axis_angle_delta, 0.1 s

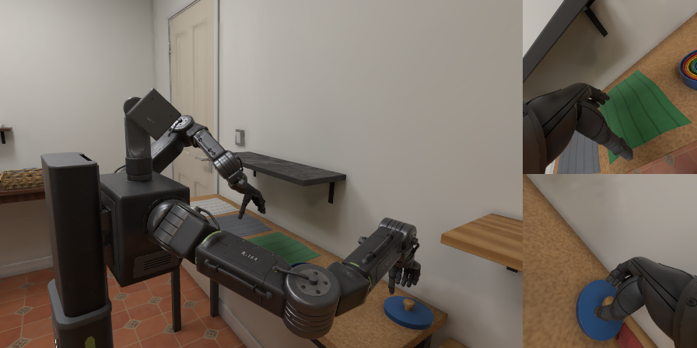R 552 -477 74, 0 1 -100, 99 12 0, 46, tips 12 10 104, 18 68 106, 3 69 105, -10 69 102, -23 71 92. L 415 -24 171, 0 0 -100, -100 0 0, 81, tips 13 10 103, 18 -89 104, 3 -90 105, -11 -90 102, -24 -88 86. Base. Camera -204 -803 519, 63 75 -20, 77 -64 3

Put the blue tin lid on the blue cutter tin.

right position: 1.2 -2.5 -1.0; rotation: -0.39 -0.02 -0.92 1.6; gripper: 4.6; thumb: 0.0 0.0 0.0; index: 0.0 0.0 -0.1; middle: 0.0 0.0 0.0; ring: 0.0 0.0 0.0; little: 0.0 0.0 0.0
left position: 0.0 0.0 0.0; rotation: -0.64 -0.76 0.15 0.1
base: 0.0 0.0 0.0
